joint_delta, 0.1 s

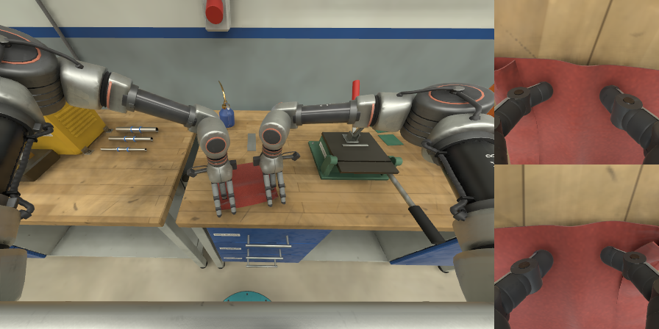R joints 96 24 -107 96 -86 75 58, 498 -76 22, 0 -1 -100, -98 -21 0, 39, tips 0 -29 145, 23 102 129, 0 28 146, -23 102 129. L joints 111 20 -127 104 -75 58 84, 462 86 21, -1 0 -100, 98 20 -1, 39, tips 0 29 145, 23 -102 129, 0 -28 146, -23 -102 129. Torso joints 673. Base. Head 0 48. Camera 128 0 521, 67 0 -74, 0 -100 0

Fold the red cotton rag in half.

R493499497497494494500501t500500500i500500500m500500500r500500500 L493498497497493494501501t500501500i500500500m500499500r500500500 B500500500 E500500
